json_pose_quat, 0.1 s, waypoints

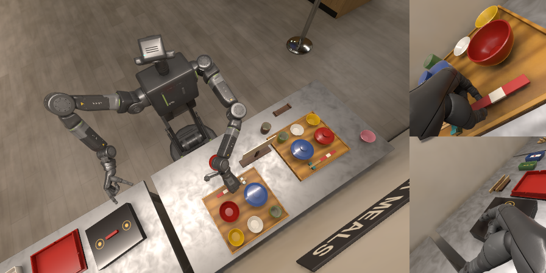R 383 -494 250, 79 34 -50, 39 -92 -1, 67, tips 15 -9 124, 15 102 125, 6 44 74, -10 40 66, -22 40 59. L 625 6 45, 2 7 -100, -100 -2 -2, 6, tips 15 -32 124, 16 -60 125, 7 -45 64, -10 -41 58, -22 -41 52. Base. Camera 764 -127 1215, -40 13 -91, 51 86 -10
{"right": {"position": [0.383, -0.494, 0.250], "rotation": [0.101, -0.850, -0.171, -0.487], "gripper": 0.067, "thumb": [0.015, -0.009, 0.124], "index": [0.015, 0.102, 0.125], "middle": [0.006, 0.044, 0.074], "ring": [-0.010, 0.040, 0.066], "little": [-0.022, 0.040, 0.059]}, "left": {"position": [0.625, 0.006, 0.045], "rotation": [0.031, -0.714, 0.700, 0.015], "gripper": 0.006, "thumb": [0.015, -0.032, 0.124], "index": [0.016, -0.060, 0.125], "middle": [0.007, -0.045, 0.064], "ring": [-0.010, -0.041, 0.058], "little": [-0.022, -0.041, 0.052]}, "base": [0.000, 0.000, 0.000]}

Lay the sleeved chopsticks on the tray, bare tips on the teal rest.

{"right": {"rotation": [0.102, -0.850, -0.172, -0.488], "gripper": 0.066, "thumb": [0.014, -0.009, 0.124], "middle": [0.006, 0.044, 0.073], "little": [-0.021, 0.040, 0.059]}, "left": {"position": [0.625, 0.005, 0.035], "gripper": 0.000, "thumb": [0.016, -0.038, 0.122], "index": [0.016, -0.054, 0.123], "little": [-0.021, -0.041, 0.052]}, "base": [0.000, 0.001, 0.000]}
